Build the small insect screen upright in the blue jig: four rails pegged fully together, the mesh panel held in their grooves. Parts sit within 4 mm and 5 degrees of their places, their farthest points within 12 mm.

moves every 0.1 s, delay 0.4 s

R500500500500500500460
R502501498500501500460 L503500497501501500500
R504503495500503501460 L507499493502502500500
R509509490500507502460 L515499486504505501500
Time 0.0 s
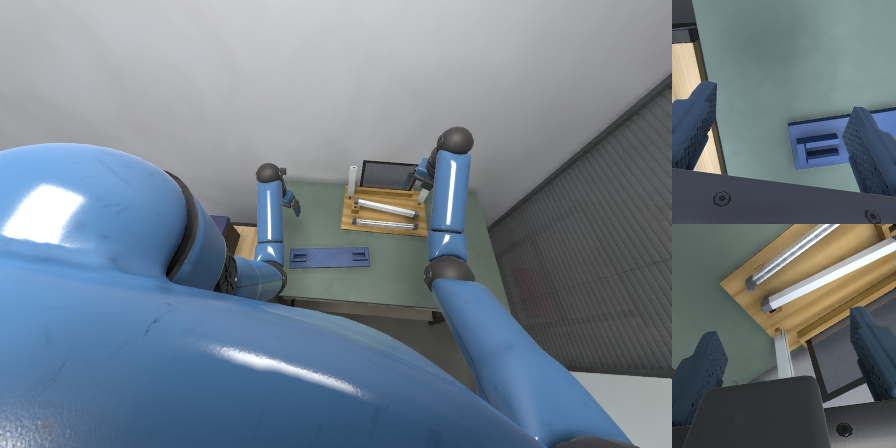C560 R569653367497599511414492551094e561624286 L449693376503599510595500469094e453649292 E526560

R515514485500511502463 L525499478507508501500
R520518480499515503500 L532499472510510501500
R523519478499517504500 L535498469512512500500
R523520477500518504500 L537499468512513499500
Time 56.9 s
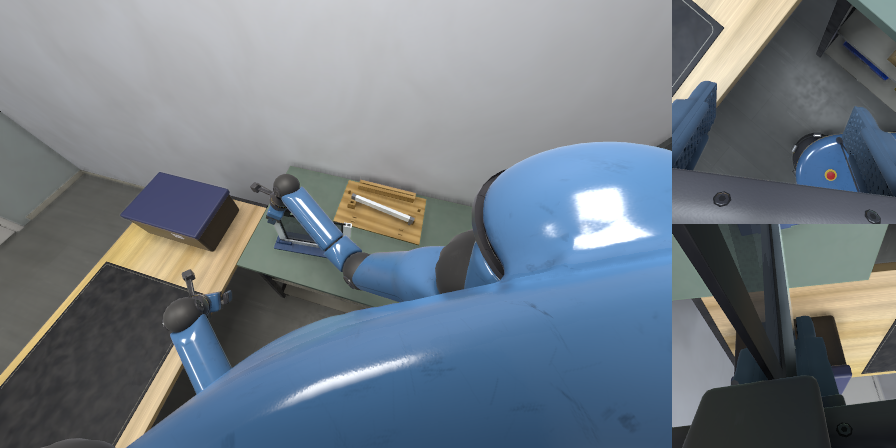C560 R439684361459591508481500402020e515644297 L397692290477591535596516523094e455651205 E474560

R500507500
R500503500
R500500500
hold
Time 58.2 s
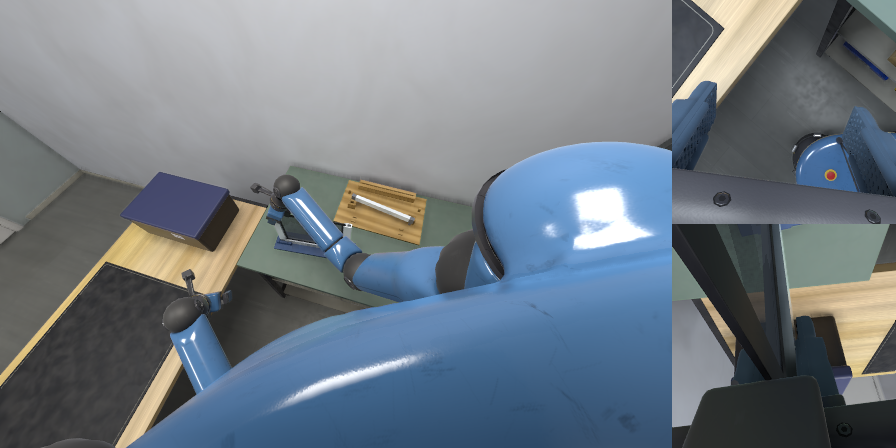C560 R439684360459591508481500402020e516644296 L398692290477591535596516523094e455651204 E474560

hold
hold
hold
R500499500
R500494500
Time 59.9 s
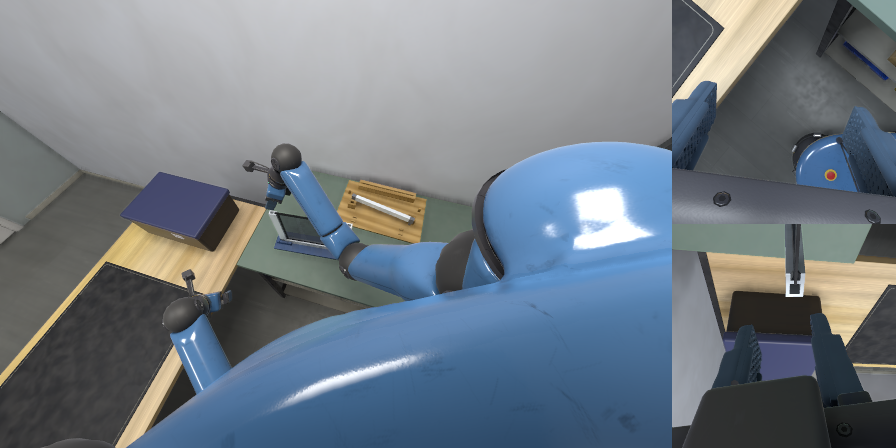C560 R445656362459591508501509400040e513641303 L398692290477591535596515523094e456651204 E474560

R531506509508483498500
R529507508508483498500
R528508508508484499500
R527509507508484499500
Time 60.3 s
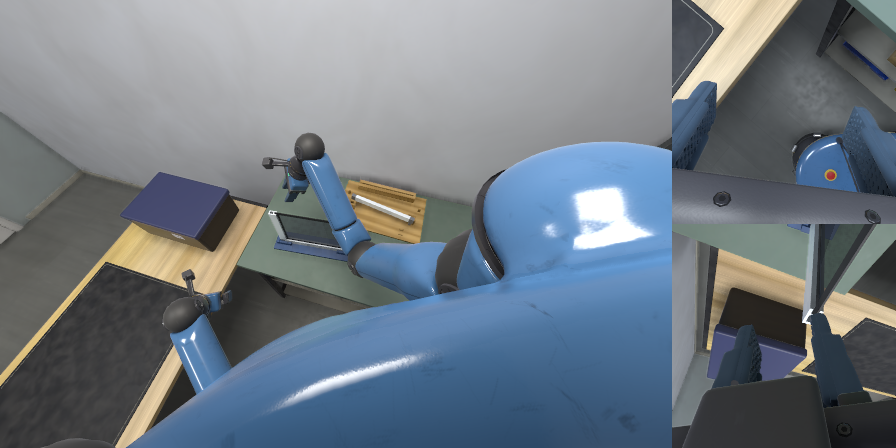C560 R461654368458591508529522407040e521643304 L398692290477591535596516523094e455651204 E474560

R526509506508484498500
R525509507508483498500
R525510506508483499500
R524511506509484499500
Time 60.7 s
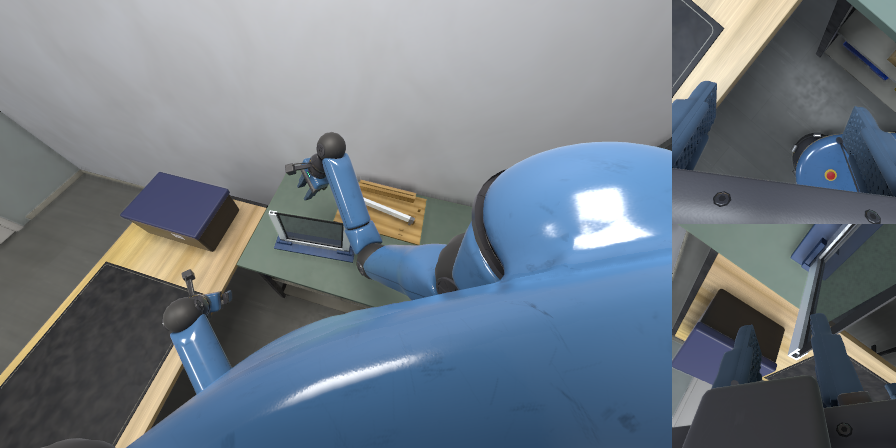C560 R474657372458590509551532420040e527645303 L398692290477591535596516523094e456651204 E474560

R523510506509484499500
R523510506509484498500
R522511506509484498500
R522511505509484498500
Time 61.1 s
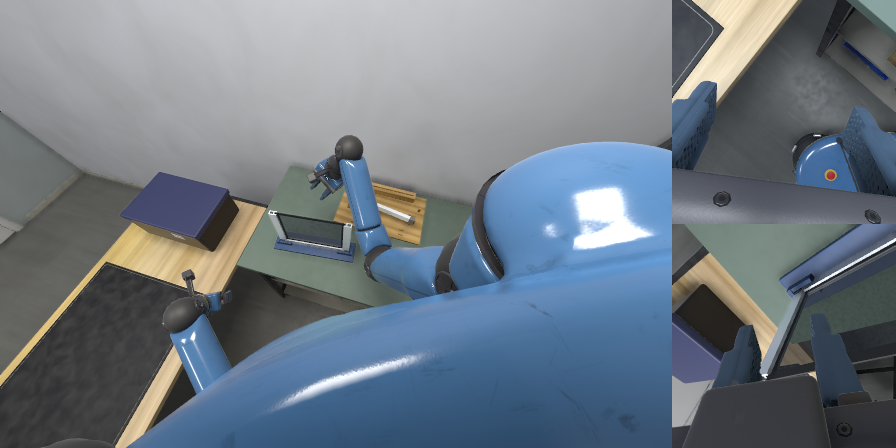C560 R484661374458590509568538438040e531646301 L398692290477591535596516523094e455651204 E474560

R522511505509484499500
R522511506509484499500
R521512506509484498500
R522512505509484498500
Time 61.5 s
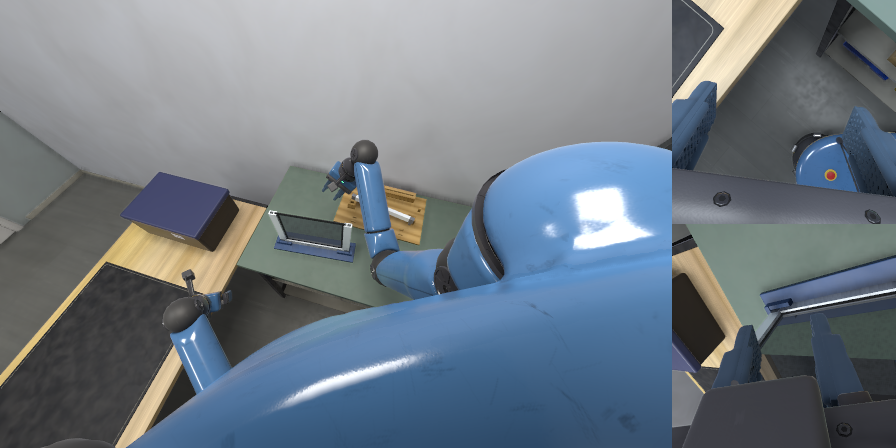C560 R494666377457590511581544462040e535647299 L398692290477591535596516523094e455651204 E474560

R522512506509484498500
R522512506510484498500
R522512506510485498500
R522513506510485498500
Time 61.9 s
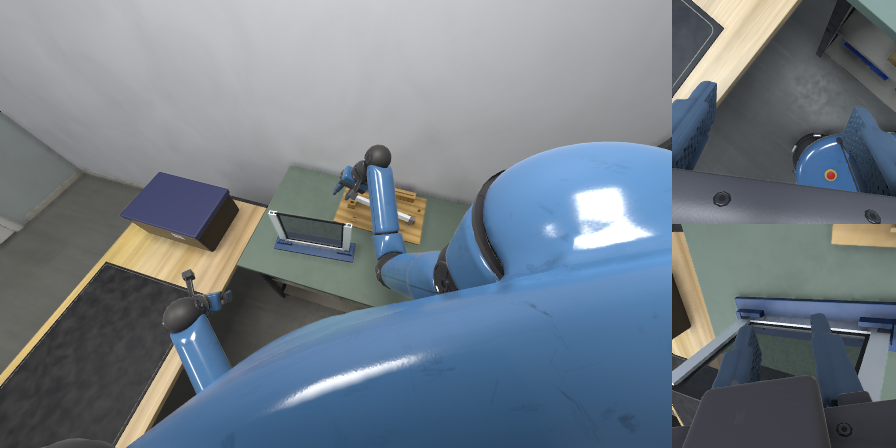C560 R505672380456589513589545493040e539648298 L398692290477591535596516523094e455651204 E474560

R522513507510484498500
R523514506510485498500
R523514507510485498500
R523515507510485497500
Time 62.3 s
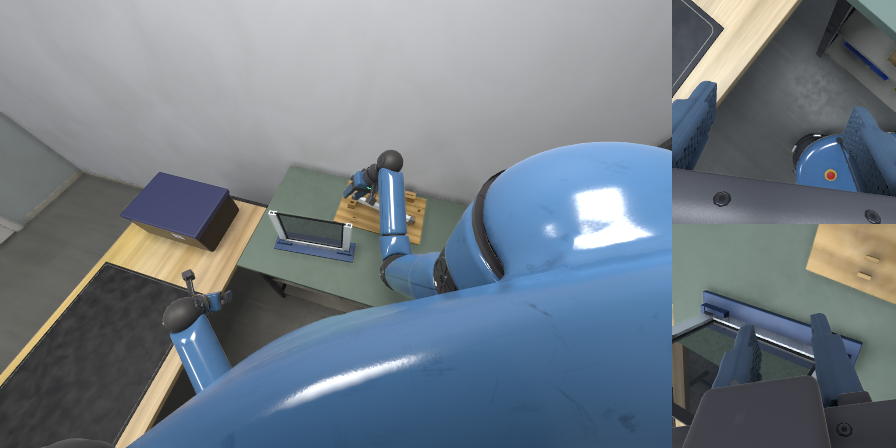C560 R515677382455588515588542521040e542648297 L398692290477591535596516523094e455651204 E474560

R524515508511485497500
R524515508511485497500
R525516508510485497500
R525517509510485497500
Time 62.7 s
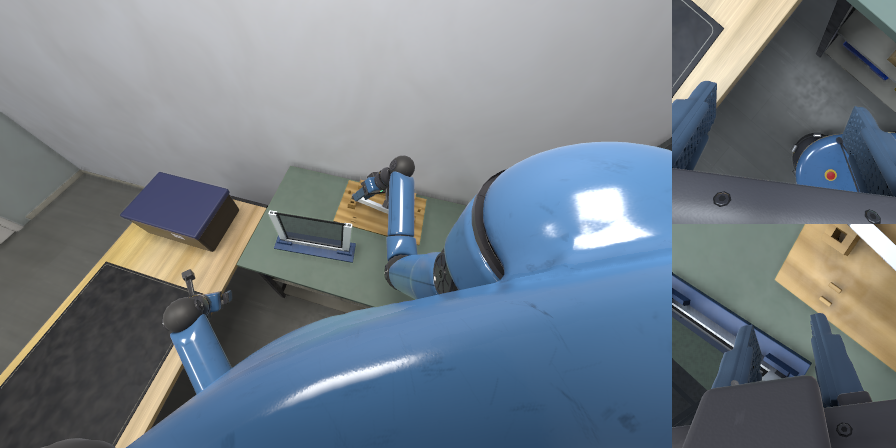C560 R524683385453587517582536544040e544648297 L398692290477591535596516523094e455651204 E474560

R525517509511485497500
R525517510511486496500
R524517510511487496500
R520515508509489497500
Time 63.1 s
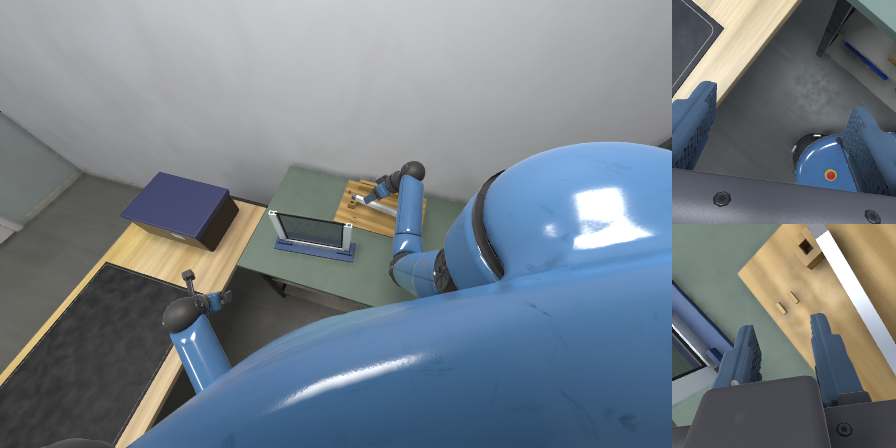C560 R534690388452586520571524566040e547647299 L398692290477591535596516523094e455651204 E474560

R516513507507491497500
R511509505505494498500
R506505503504496499500
R502502501
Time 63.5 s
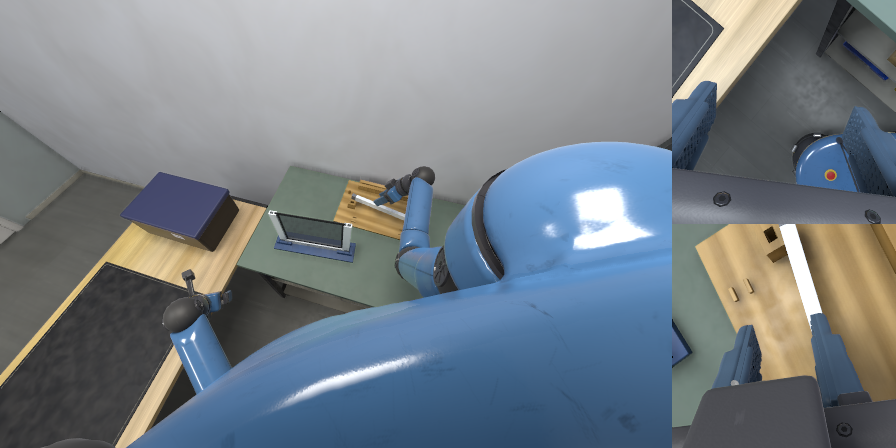C560 R546698393452584523553507584040e552645303 L398692290477591535596516523094e455651204 E474560

hold
hold
R500500500
R500501500
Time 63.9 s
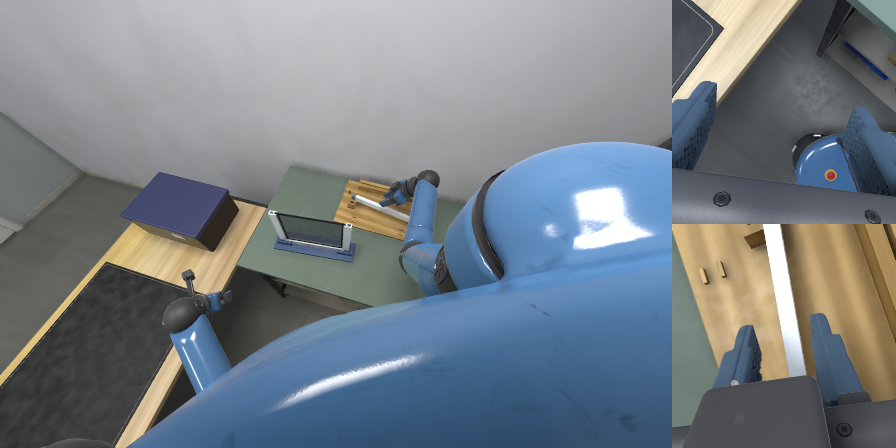C560 R550702395451584525546500589040e554644305 L398692290477591535596516523094e455651204 E474560

R500504500
R499508500
R499516501
R499523500499500499500
R500524500
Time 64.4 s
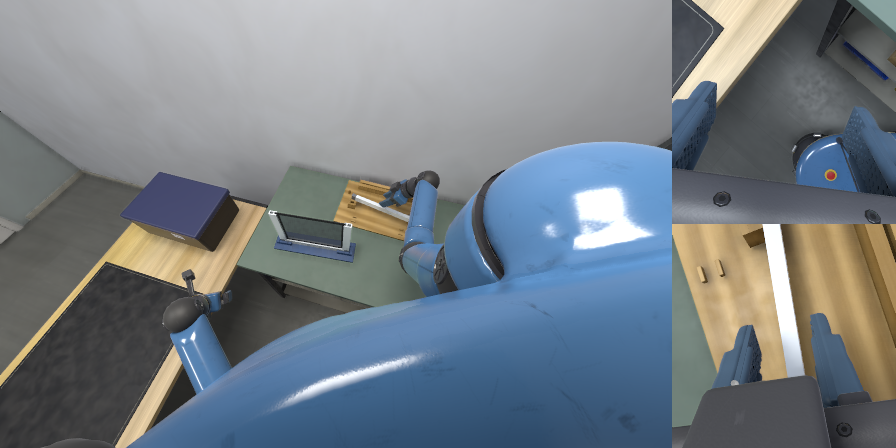C560 R550702395452584525546500589040e554644305 L398692290477591535596516523094e455651204 E474560

R500522501500500500500
R500515500
R501509499
R501504500
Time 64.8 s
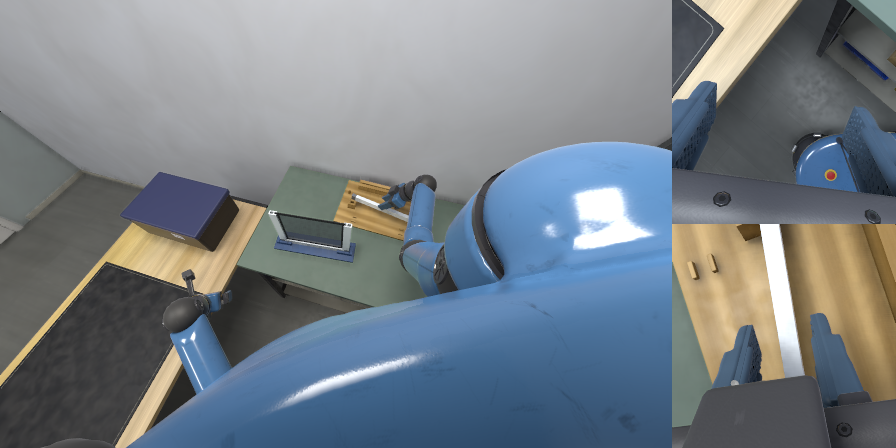C560 R550709395452584525546500589040e554643306 L398692290477591535596516523094e455651204 E474560

hold
hold
R500499500500500500460
hold
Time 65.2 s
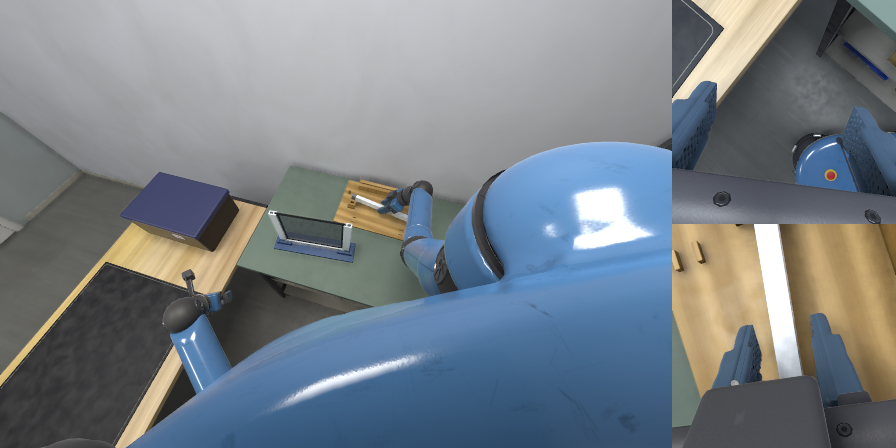C560 R550716395452584525546500589040e555642308 L398692290477591535596516523094e455651204 E474560

hold
hold
hold
hold
hold
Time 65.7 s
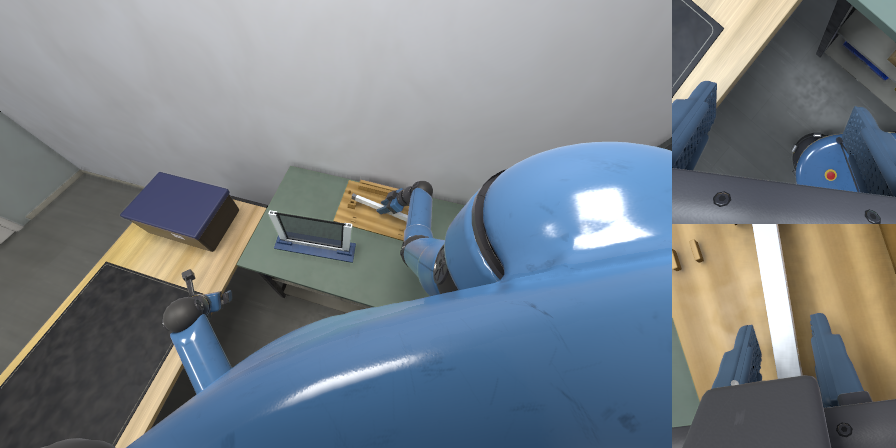C560 R550716395452584525546500589040e555642309 L398692290477591535596516523094e455651204 E474560

R500494500
R499487499
R499475499
R497465497500499500500
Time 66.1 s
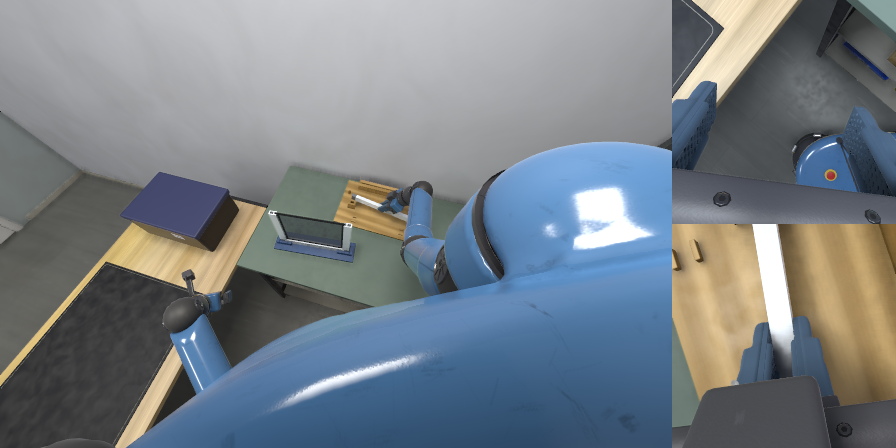C560 R550716395452584525546500589015e555642309 L398692290477591535596516523094e455651204 E474560

R488459493500498500500
R478458488500497500500
R471460484500496501500
R466463482500496501500
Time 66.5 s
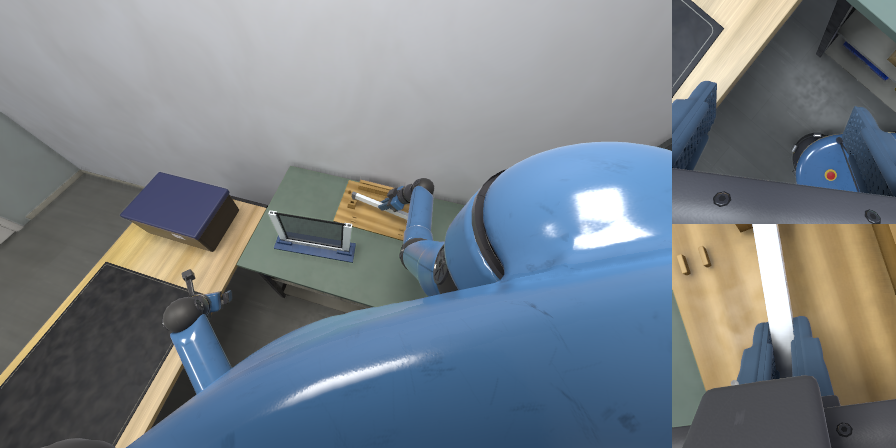C560 R550709395452584525546500589015e553644305 L398692290477591535596516523094e455651204 E474560

R462466481499496501500
R460468481499495501500
R459470481500495501500
R458471480500495501500
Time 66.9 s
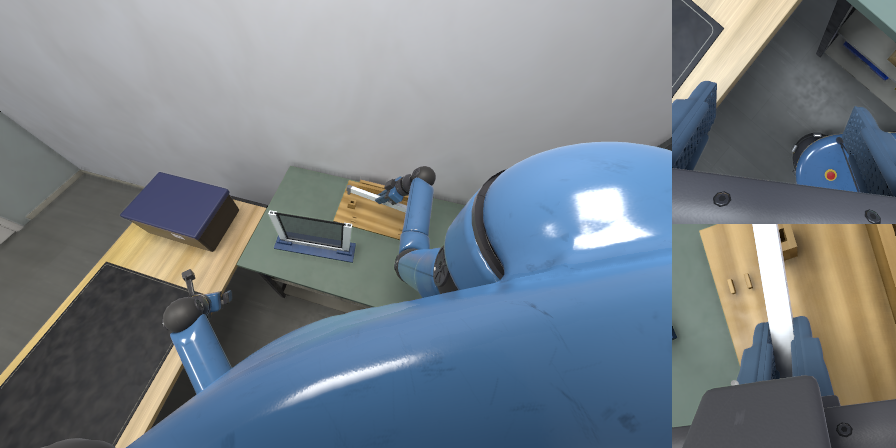C560 R540691390451584523542500591015e548647298 L398692290477591535596516523094e455651204 E474560

R457472480500494500500
R457473480500494500500
R457474479499495501500
R457475478499495501500
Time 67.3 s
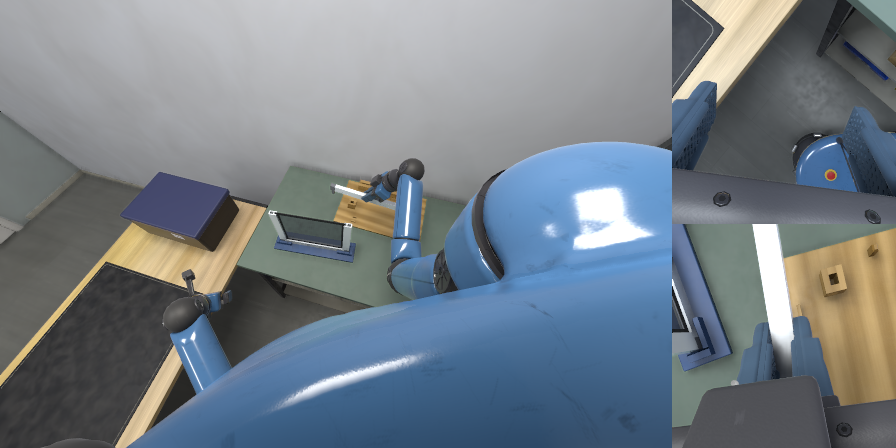C560 R523677381450584520536500593015e543649293 L398692290477591535596516523094e455651204 E474560

R456476478500495501500
R457478477500495501500
R457480475500495501500
R459482475500496501500
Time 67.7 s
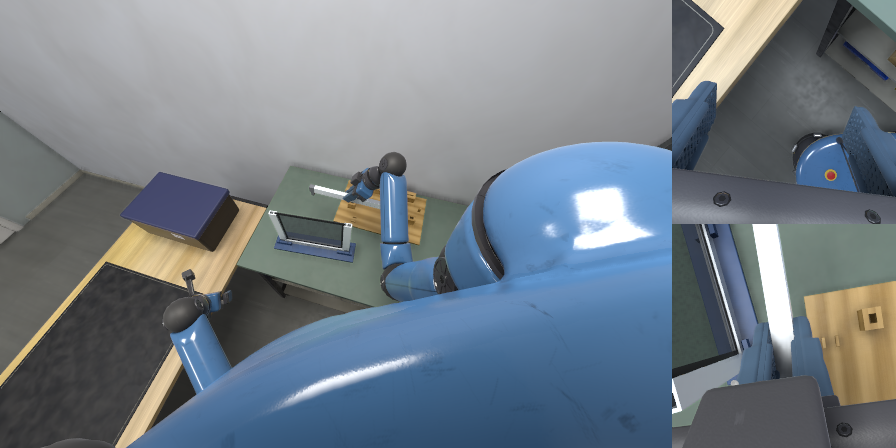C560 R504665372449584515529500596015e539650291 L398692290477591535596516523094e455651204 E474560

R465487476500496500500
R473492480500497500500
R483498486
R491502492500499501500
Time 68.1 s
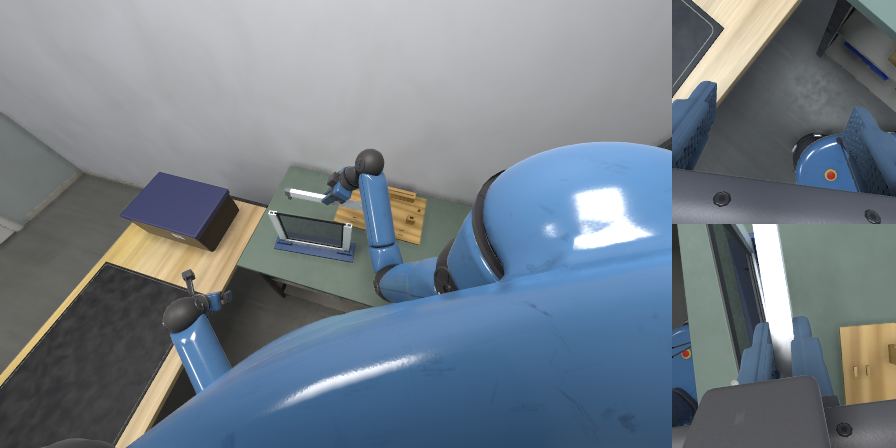C560 R487657363448584512523500597015e535650290 L398692290477591535596516523094e455651204 E474560

R497502497
R499501499
hold
hold
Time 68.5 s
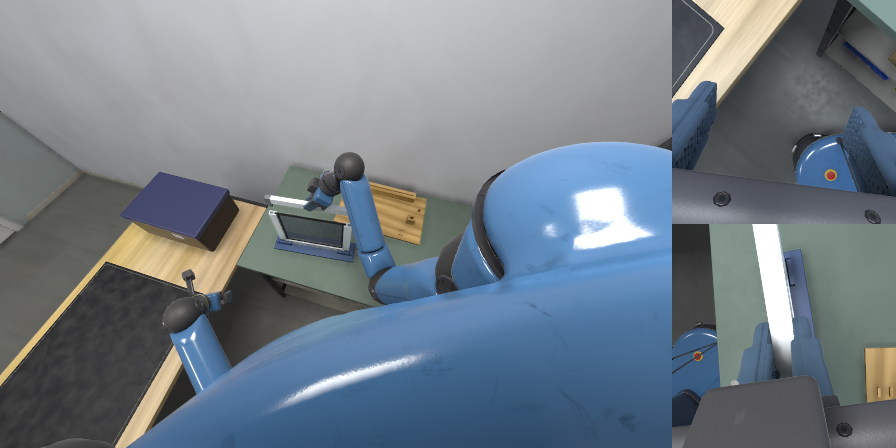C560 R475654354447584510519500598015e533650288 L398692290477591535596516523094e456651204 E474560

R500505500
R501511499
R501513499
R501513499
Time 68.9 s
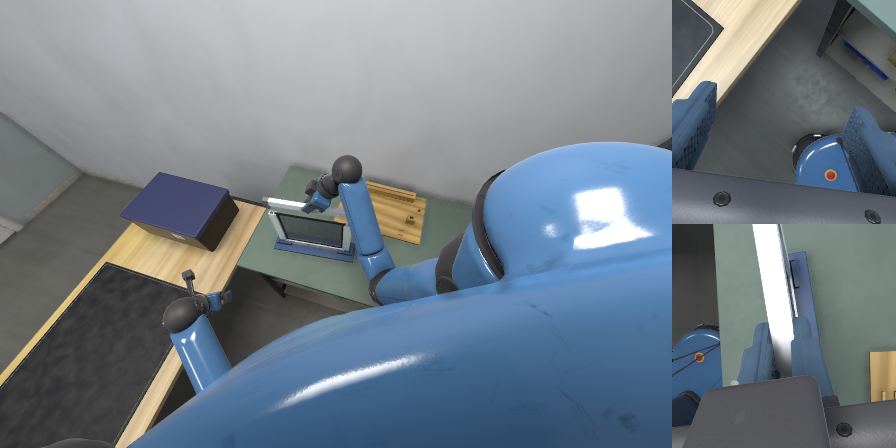C560 R474654354447584510519500598015e532650287 L398692290477591535596516523094e455651204 E474560

R500512500
R500511500
R500512500
R500516499
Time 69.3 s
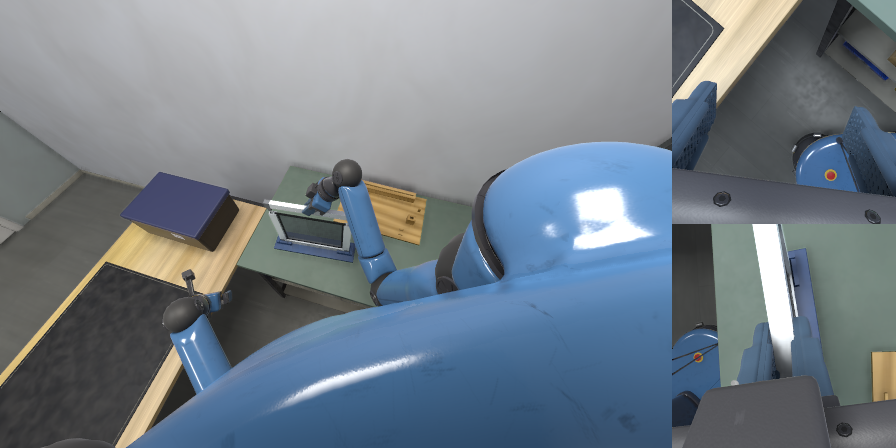C560 R474659353447584510519500598015e534651285 L398692290477591535596516523094e455651204 E474560

R500519499
R500519500
R500518500499500500500
R500515500
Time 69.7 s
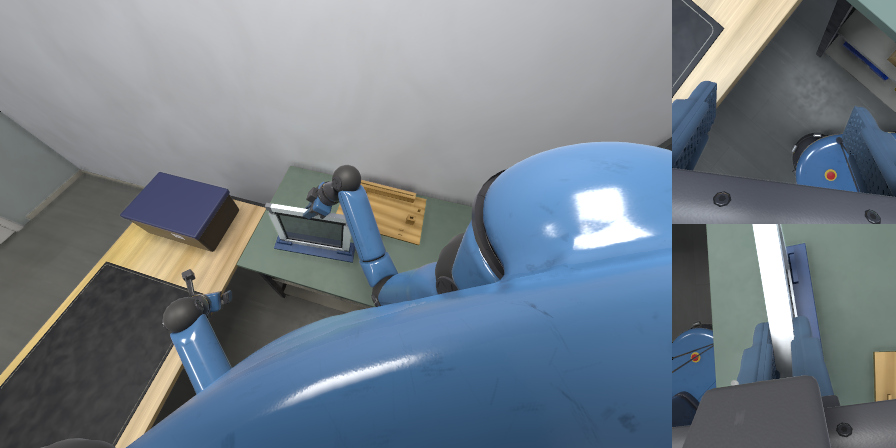C560 R474664354447584510519500598016e535651283 L398692290477591535596516523094e455651204 E474560

R500516499
R500515500
R500512501
R500508501
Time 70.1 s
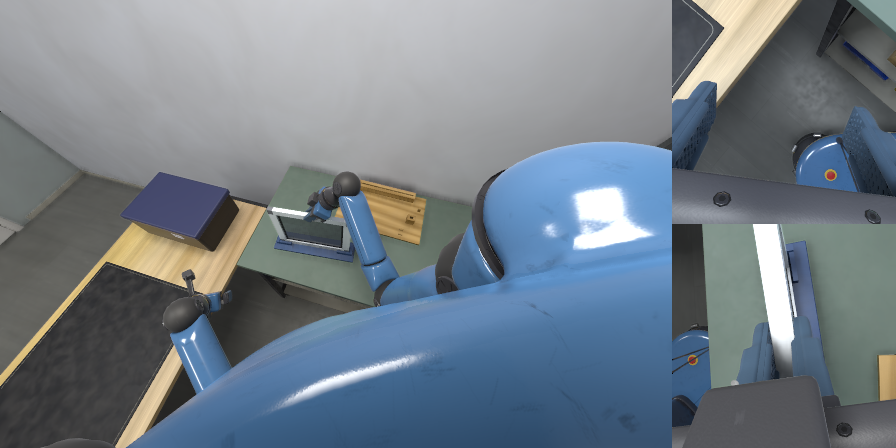C560 R474668354446584511518500598016e535652282 L397692291477591535596516523094e455651205 E474560

R500504500
R500501500
R500500499
hold
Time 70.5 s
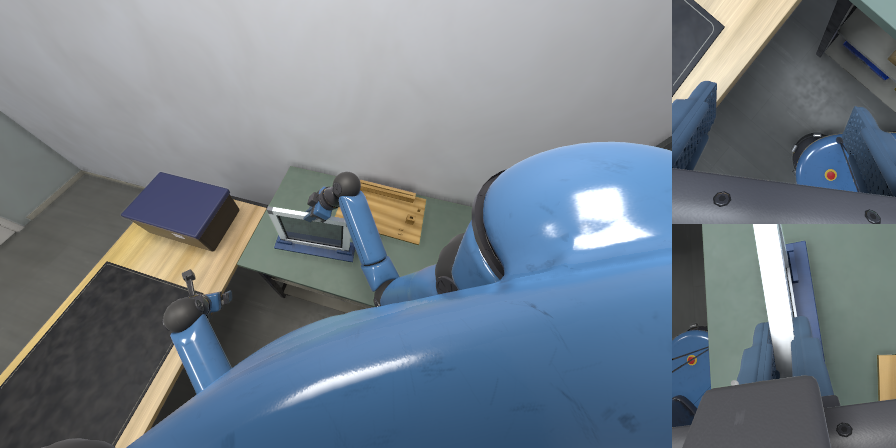C560 R474668354446584511519499598015e535652282 L398692291477591535596516523094e455651205 E474560

hold
hold
hold
hold
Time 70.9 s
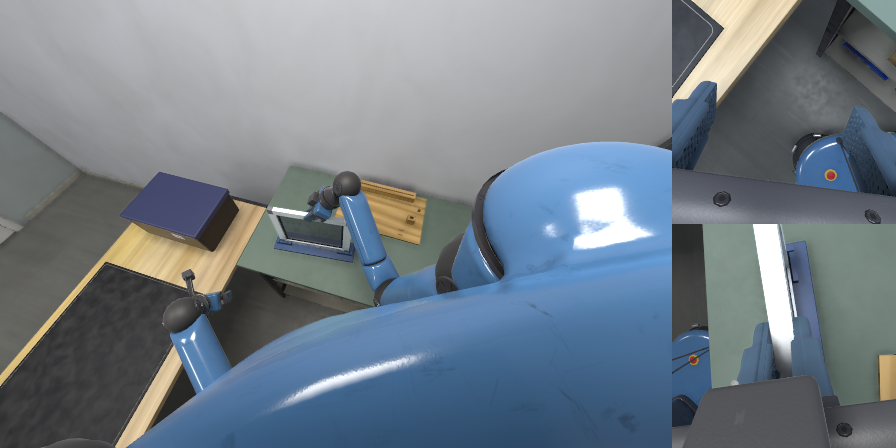C560 R474668353446584510519500598015e536652281 L398692290477591535596516523094e455651204 E474560

R500501500
hold
hold
R500501500499500499525
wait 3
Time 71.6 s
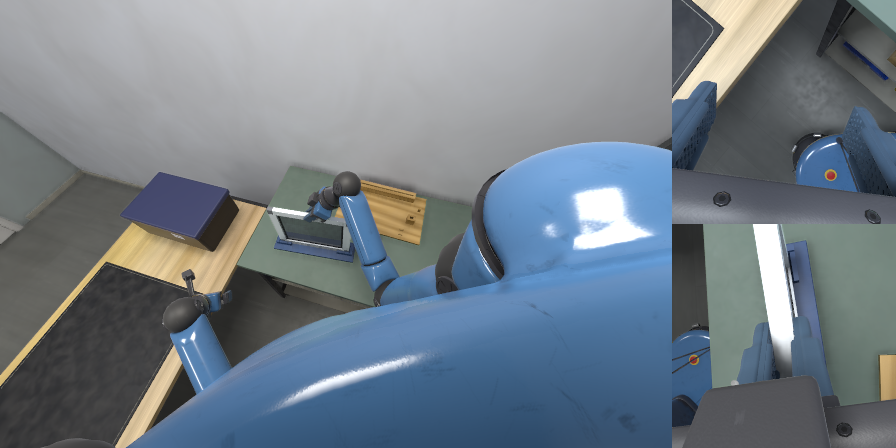C560 R474668354446584510519500598015e535652281 L398692290477591535596516523094e455651204 E474560

hold
hold
hold
hold
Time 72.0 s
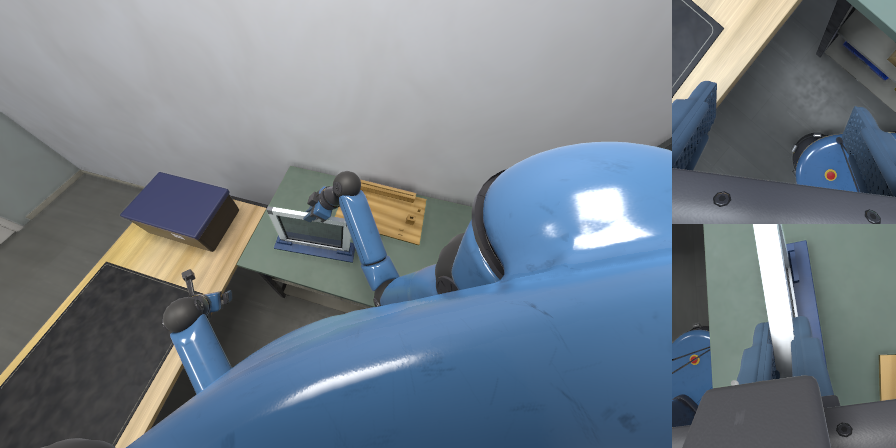C560 R474668354446584510519500598018e535652281 L398692290477591535596516523094e455651204 E474560

R500497499
R500492499
R500484500501501499500
R500475501502502498500
R502469498504504496500
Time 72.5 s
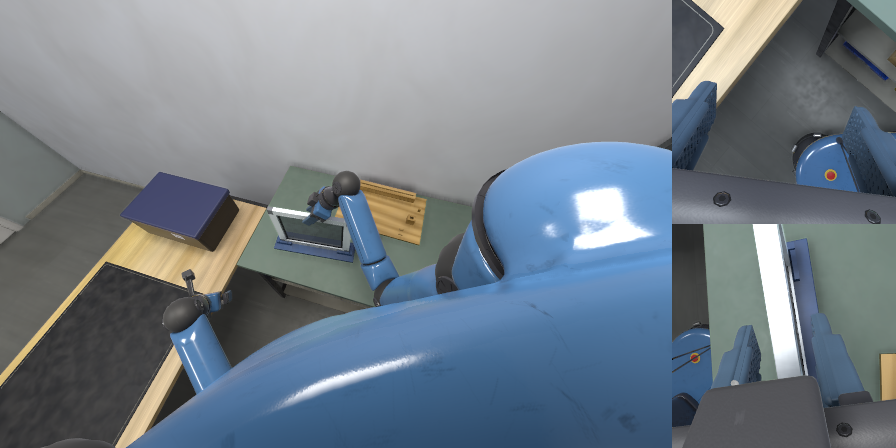C560 R474668353447584509519501598040e535651281 L398692290477591535596516523094e455651204 E474560

R506468494506508493500
R508473487508510493500
R508479481509511494500
R508488477509510495500
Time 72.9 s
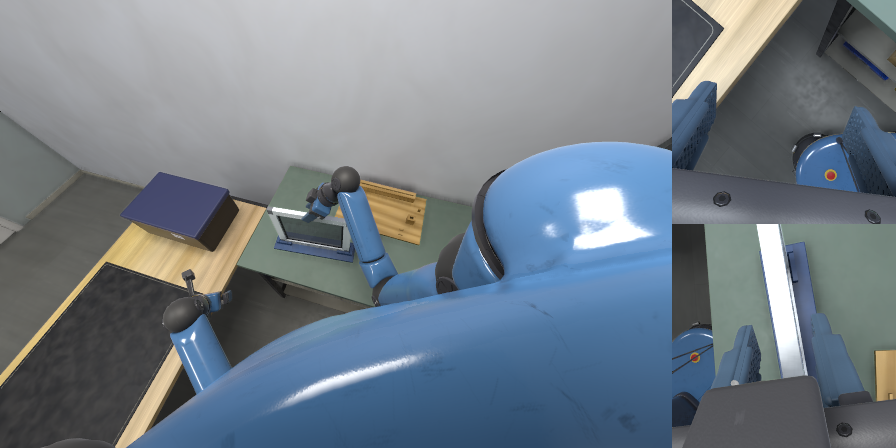C560 R474661353448585511520499598040e534651284 L398692290477591535596516523094e455651204 E474560

R507496477507509497500
R506500482505507499500
R505500488503504500500
R503500494502502500500
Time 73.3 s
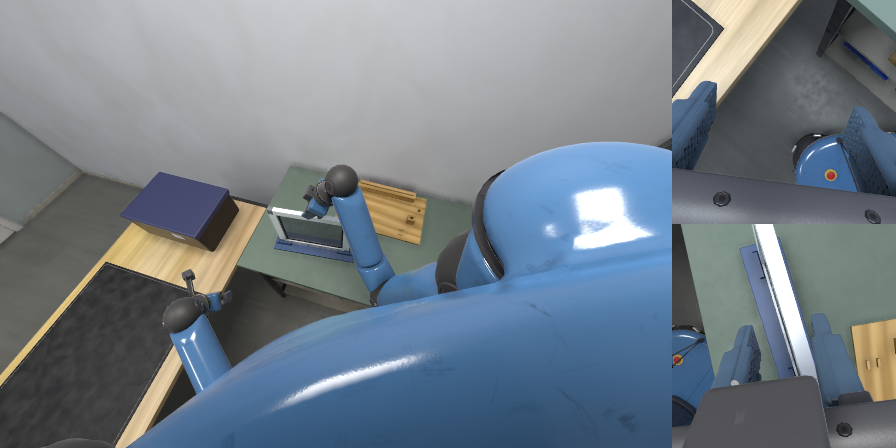C560 R478649347461587530535484592040e534652278 L398692290477591535596516523094e455651204 E474560

R501501498
hold
hold
hold
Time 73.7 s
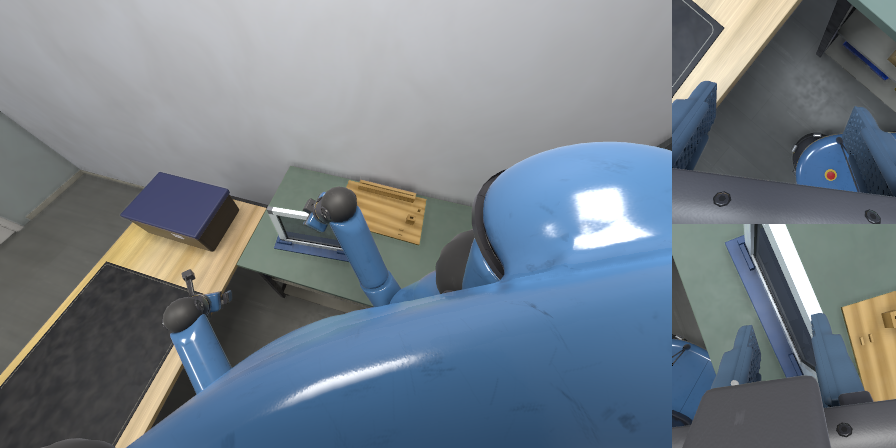C560 R480648340465585540542477587040e538653271 L398692290477591535596516523094e455651204 E474560

hold
hold
hold
hold
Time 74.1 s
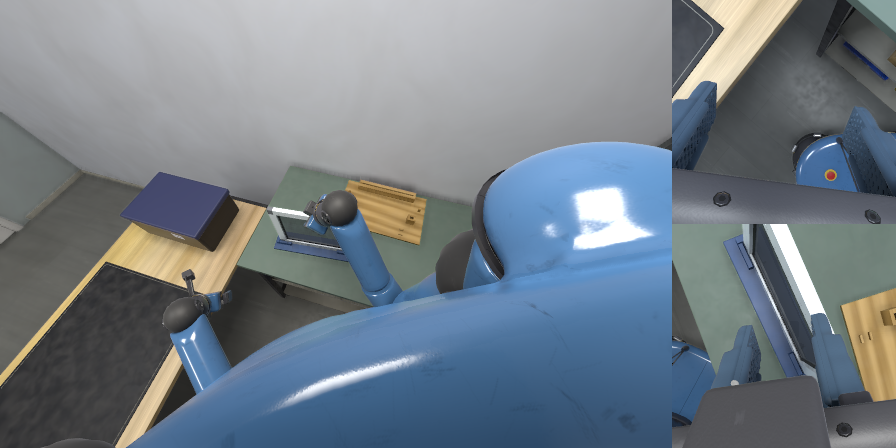C560 R480649340466585540543476587040e539653271 L398692290477591535596516523094e455651204 E474560

hold
hold
hold
hold
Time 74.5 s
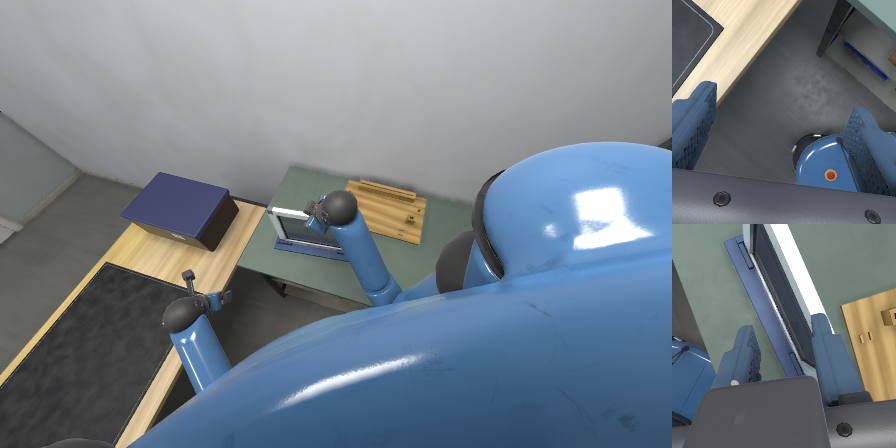C560 R480649340466585540543476587040e539653271 L398692290477591535596516523094e455651204 E474560

hold
hold
hold
hold
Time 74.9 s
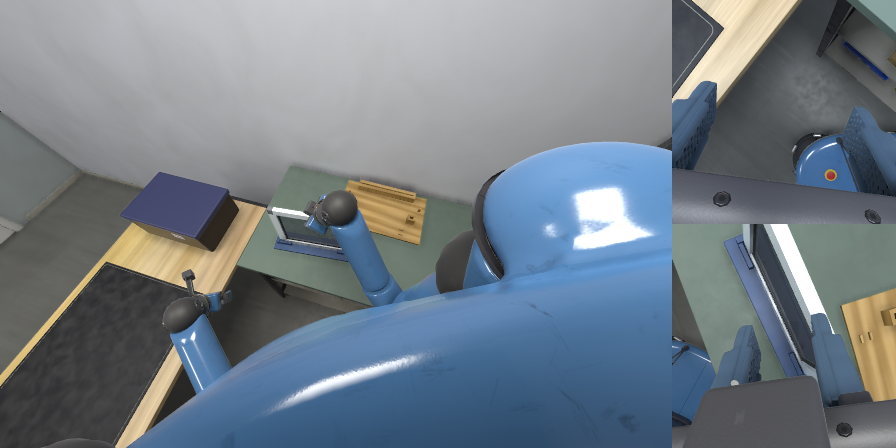C560 R480649340466585540543476587040e539653271 L398692290477591535596516523094e455651204 E474560

done
